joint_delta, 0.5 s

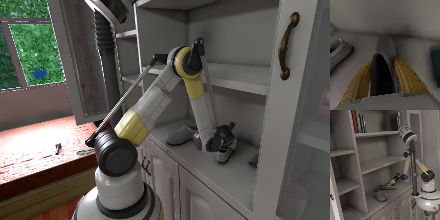R joints -31 47 164 38 53 132, 502 434 47, 26 73 -63, 92 -39 -7, 54. Torso joints 392. Camera 245 -497 603, -9 94 -34, 100 7 -6

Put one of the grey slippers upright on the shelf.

R509359456510509472487
